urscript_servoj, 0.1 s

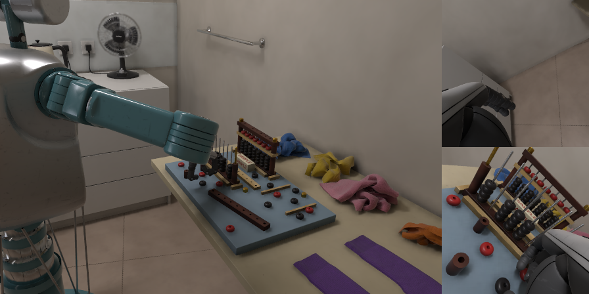R joints 73 81 -89 136 30 -70 88, 418 -345 848, 0 1 -100, 94 -33 0, 21, tips 17 22 106, 17 72 108, 6 43 74. L joints -24 45 21 144 39 -80 26, 318 345 825, -14 -1 -99, -99 0 14, 96, tips 15 12 123, 21 -106 124, 4 -106 125. Torso joints 258. Base. Camera -330 -959 1385, 74 54 -40, 61 -79 4
servoj([1.2786, 1.4200, -1.5621, 2.3650, 0.5229, -1.2157, 1.5406]) # right
rq_move(199) # right
set_thumb([0.017, 0.022, 0.106]) # right
set_index([0.017, 0.072, 0.108]) # right
set_middle([0.006, 0.043, 0.074]) # right
servoj([-0.4250, 0.7872, 0.3593, 2.5090, 0.6765, -1.4001, 0.4486]) # left
rq_move(0) # left
set_thumb([0.015, 0.012, 0.123]) # left
set_index([0.021, -0.106, 0.124]) # left
set_middle([0.004, -0.106, 0.125]) # left
set_torso([0.258])
set_base([0.000, 0.000, 0.0000])

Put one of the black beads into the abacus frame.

servoj([1.2590, 1.4108, -1.5714, 2.3523, 0.4939, -1.2039, 1.5573]) # right
